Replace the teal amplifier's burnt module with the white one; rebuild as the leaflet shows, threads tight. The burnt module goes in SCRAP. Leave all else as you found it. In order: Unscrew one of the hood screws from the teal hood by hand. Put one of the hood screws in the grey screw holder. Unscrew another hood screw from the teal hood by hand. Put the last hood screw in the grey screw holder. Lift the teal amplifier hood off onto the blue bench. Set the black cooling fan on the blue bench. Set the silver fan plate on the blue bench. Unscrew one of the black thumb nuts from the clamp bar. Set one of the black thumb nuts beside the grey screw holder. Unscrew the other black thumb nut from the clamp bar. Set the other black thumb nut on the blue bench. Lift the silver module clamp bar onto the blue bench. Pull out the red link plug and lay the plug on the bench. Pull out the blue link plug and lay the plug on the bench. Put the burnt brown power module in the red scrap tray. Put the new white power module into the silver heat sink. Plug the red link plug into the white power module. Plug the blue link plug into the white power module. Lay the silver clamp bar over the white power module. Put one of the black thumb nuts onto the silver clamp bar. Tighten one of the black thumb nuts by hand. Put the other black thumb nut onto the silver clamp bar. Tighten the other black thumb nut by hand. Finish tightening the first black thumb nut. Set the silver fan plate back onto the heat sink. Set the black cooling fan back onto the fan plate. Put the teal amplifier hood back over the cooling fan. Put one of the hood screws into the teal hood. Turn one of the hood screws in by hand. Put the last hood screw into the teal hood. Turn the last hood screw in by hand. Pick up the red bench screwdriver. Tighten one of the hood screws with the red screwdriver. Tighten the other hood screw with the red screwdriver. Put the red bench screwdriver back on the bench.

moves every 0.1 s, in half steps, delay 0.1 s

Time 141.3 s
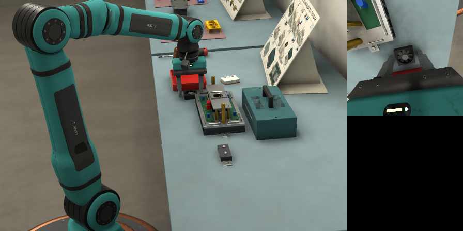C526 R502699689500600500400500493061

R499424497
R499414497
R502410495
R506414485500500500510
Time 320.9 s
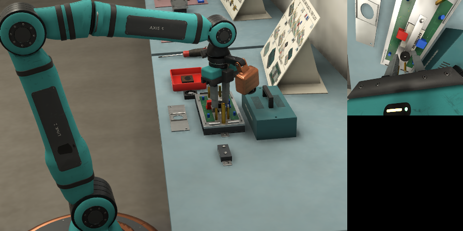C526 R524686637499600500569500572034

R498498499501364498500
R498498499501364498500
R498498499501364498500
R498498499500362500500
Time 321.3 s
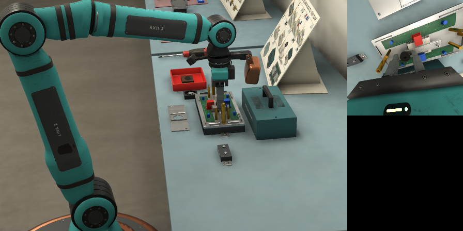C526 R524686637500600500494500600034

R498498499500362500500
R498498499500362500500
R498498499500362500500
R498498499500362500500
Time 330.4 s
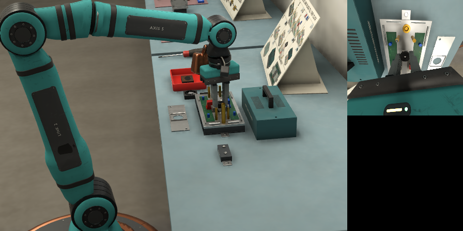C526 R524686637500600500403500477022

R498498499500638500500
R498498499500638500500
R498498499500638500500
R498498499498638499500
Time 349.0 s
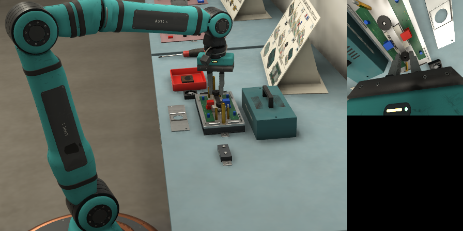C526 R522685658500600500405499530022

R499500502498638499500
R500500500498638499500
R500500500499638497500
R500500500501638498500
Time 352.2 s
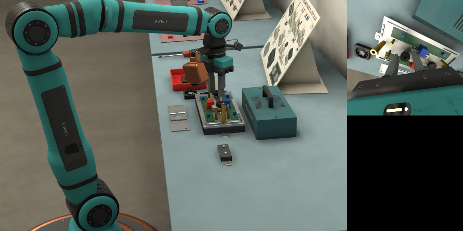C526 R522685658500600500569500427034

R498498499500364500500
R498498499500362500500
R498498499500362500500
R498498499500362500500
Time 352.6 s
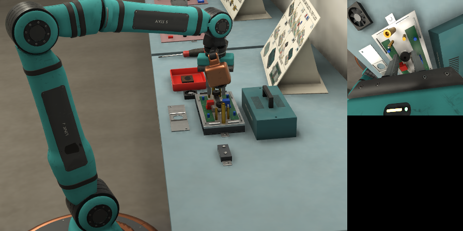C526 R522685658500600500600500496034

R498498499501362498500
R498498499501362498500
R498496499501362498500
R498498499500362500500
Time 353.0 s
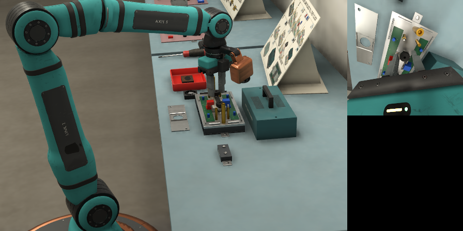C526 R522685658500600500571500571034

R498498499500364500500
R498498499500364500500
R498498499500362500500
R498498499500362500500
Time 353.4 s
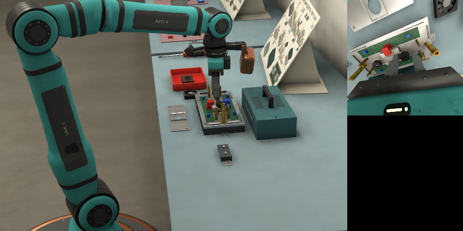C526 R522685659500600500496500600034

R498498499502362501500
R499498497502362501500
R499498497502362501500
R498498499500362500500
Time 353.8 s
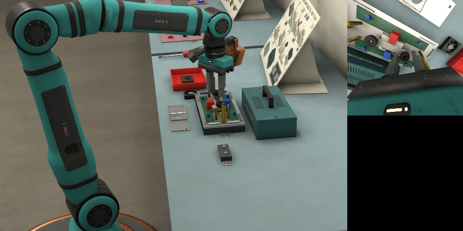C526 R522685659500600500424500565034

R498498499500362500500
R498498499500362500500
R498498499500362500500
R498498499500364500500
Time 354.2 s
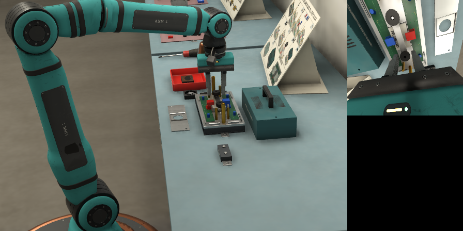C526 R522685658500600500401500487034

R498498499500364500500
R500498500500362500500
R500498500500370500500
R500498500500408500500
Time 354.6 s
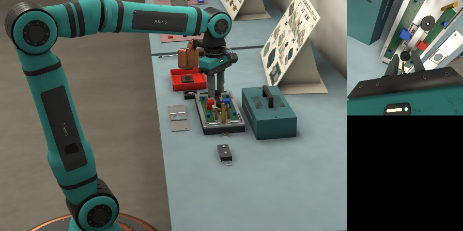C526 R522685658500600500442500419034

R498498499
R498498499499486502500
hold
hold
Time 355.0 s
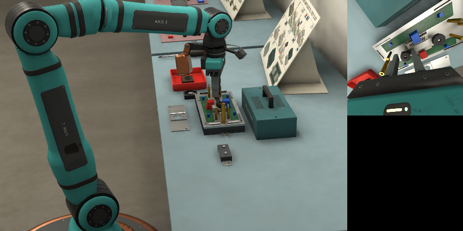C526 R522685658500600501479501402034

R498498499500502500466
hold
hold
hold
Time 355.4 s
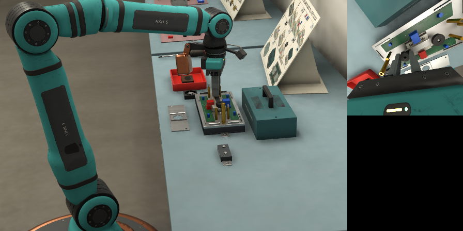C526 R522685658499600500479500402022

R498498499501508498500
R498498499501546498500
R498498499500590500500
R498498499500624500500
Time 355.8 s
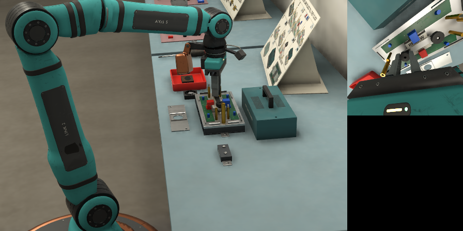C526 R522685658500600500466500406022

R498498499500634500500
R498498499500638500500
R497498501500638500500
R499498502500638500500
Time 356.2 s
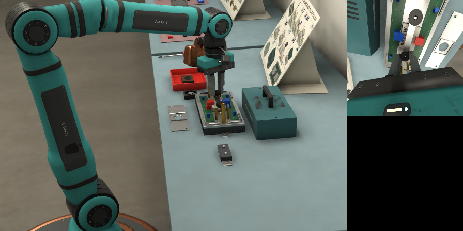C526 R522685658500600500409500459022

R499498502500638500500
R500498500500638500500
R500498500500638500500
R500498500500638500500
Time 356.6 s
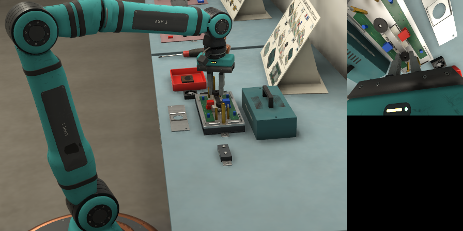C526 R522685658500600500408500540022

R500498500500638500500
R500498500500638500500
R500498500500638500500
R500498500500638500500
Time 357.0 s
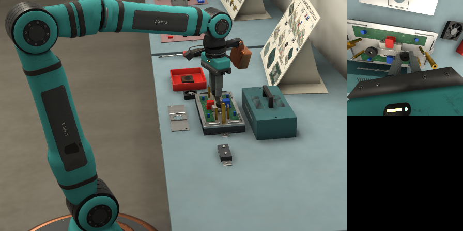C526 R522685658500600500467500594022

R500498500500638500500
R500498500500638500500
R500498500500638500500
R500498500500636500500
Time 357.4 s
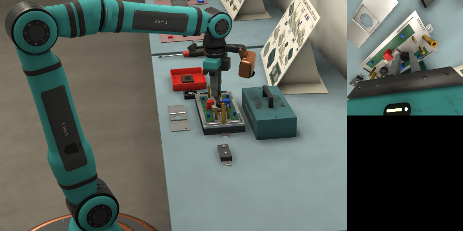C526 R522685658500600501547500588022

R500498500500636500500
R500498500500638500500
R500498500500638500500
R500498500500638500500
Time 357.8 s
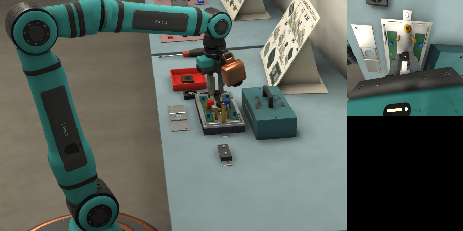C526 R522685658500600500597500525022

R498498499500638500500
R498498499500638500500
R498498499500630500500
R498498499500592500500
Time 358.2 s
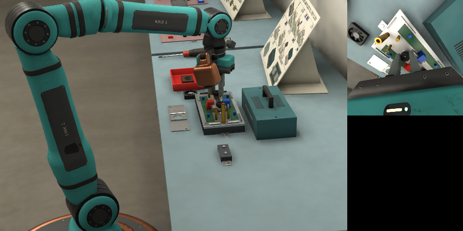C526 R522685658500600500584500446022

hold
R498498499500514500500
hold
hold
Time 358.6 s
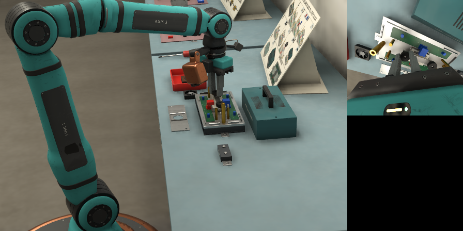C526 R522686658500600500564500423022

R498498499500500500512
hold
hold
hold
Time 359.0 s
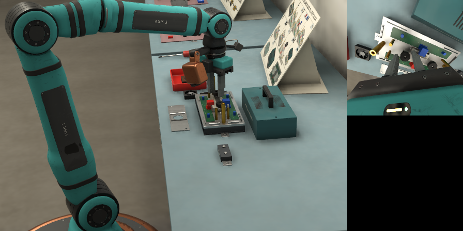C526 R522686658500600500564500423034

R498498499500492500500
R498498499500454500500
R498498499500410500500
R500498500500376500500
R500498500500364500500
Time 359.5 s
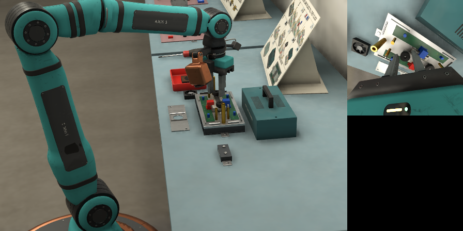C526 R522686658500600500579500439034

R498498499500362500500
R498498499500362500500
R498498499500362500500
R498498499500362500500
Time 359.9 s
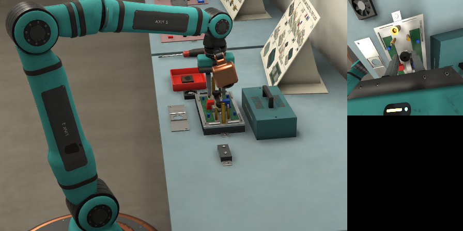C526 R522686658500600500599500516034

R498498499501362498500
R498496499501362498500
R498498499501362498500
R498498499500362500500
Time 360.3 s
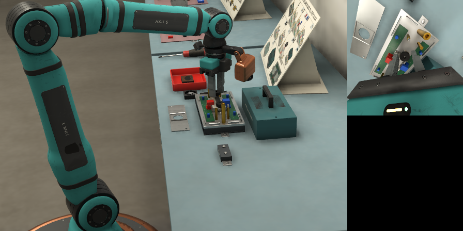C526 R522686658500600500555500584034

R498498499500362500500
R498498499500362500500
R498498499500362500500
R498498499500362500500
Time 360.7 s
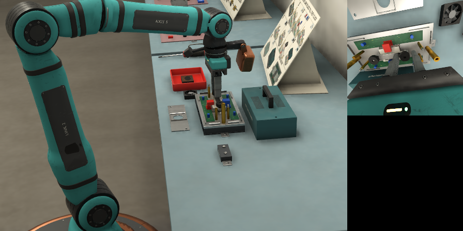C526 R522685659500600500475500597034

R498498499502362501500
R498498499502364501500
R499498497502364501500
R498498499500362500500
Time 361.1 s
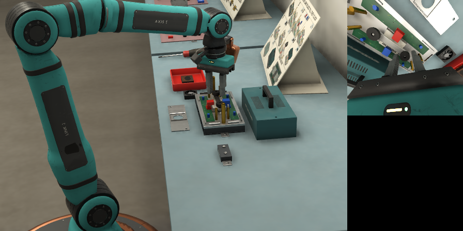C526 R522685659500600500412500547034

R498498499500362500500
R498498499500362500500
R498498499500362500500
R498498499500362500500
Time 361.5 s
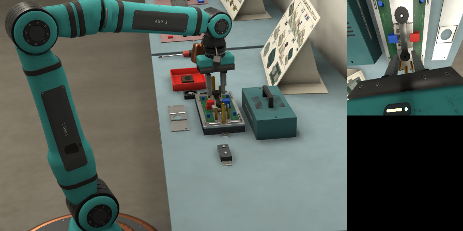C526 R522685658500600500405500468034

R498498499500362500500
R500498500500370500500
R500498500500408500500
hold
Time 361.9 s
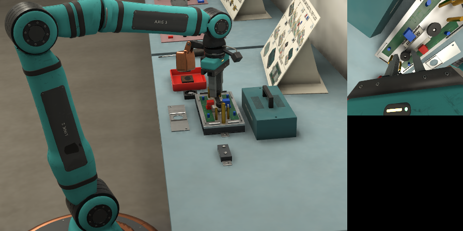C526 R522685658500600501459501409034

R498498499
hold
hold
R498498499498500499466
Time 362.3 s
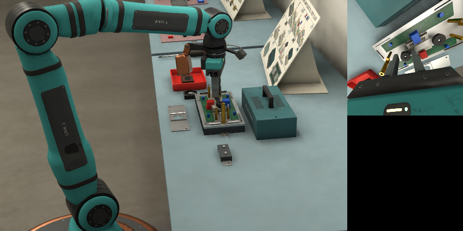C526 R522685659500600501479501402034

hold
hold
hold
R498498499500524500500
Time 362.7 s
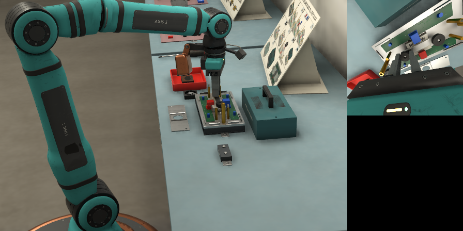C526 R522685658500600500479500402023

R498498499500568500500
R498498499500610500500
R498498499500632500500
R500498500502638501500
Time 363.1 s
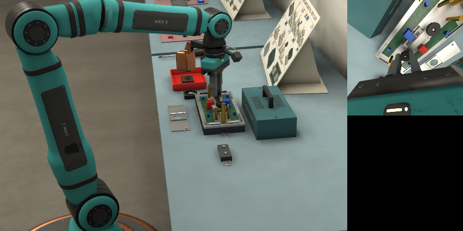C526 R522686658500600500441500419023

R500498500502638501500
R500498500500638500500
R500498500500638500500
R500498500501638498500
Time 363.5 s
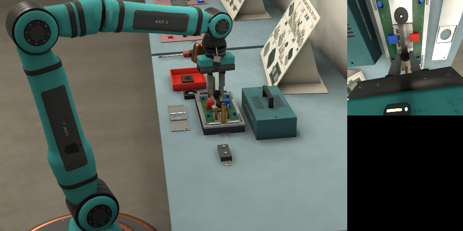C526 R522686658499600500401499489023

R500498500501638498500
R500498500501638498500
R498498499499638497500
R498498499499638497500
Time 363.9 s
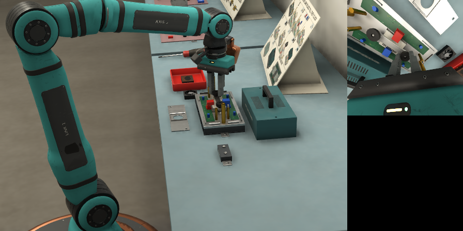C526 R522686658499600500424499566022

R498498499499638497500
R498498499498638499500
R498498499500638500500
R498498499500638500500
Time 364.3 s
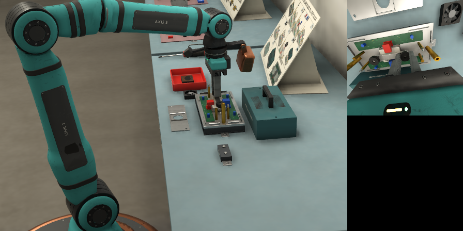C526 R522686658500600500497500600022

R498498499500638500500
R498498499500638500500
R500498500500638500500
R500498500500638500500
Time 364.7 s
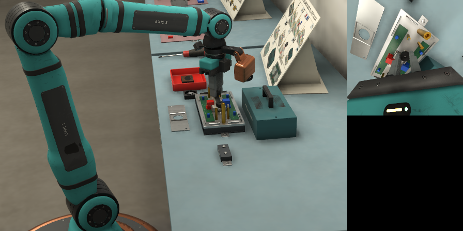C526 R522686658500600501572500570022

R500498500500638500500
R500498500500638500500
R500498500500638500500
R500498500500638500500
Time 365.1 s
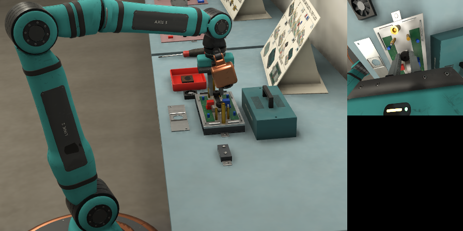C526 R522686658500600500600500494022

R500498500500638500500
R500498500500612500500
R500498500500568500500
hold
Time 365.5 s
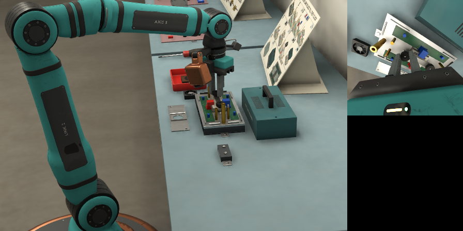C526 R522686658500600500569500427022

R500498500500506500500
hold
hold
hold
R498498499500500500500
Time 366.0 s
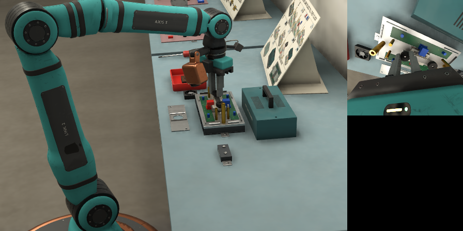C526 R522686658500600500563500423022

hold
hold
hold
R498498499500500500512
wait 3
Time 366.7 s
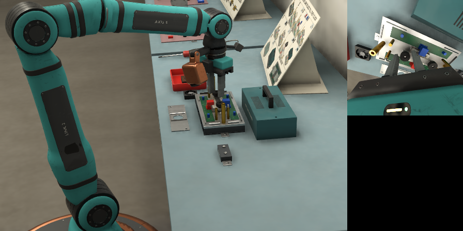C526 R522686658500600500563500423034

R498498499500482500500
R500498500500444500500
R500498500500404500500
R500498500500378500500
R498498499500368500500
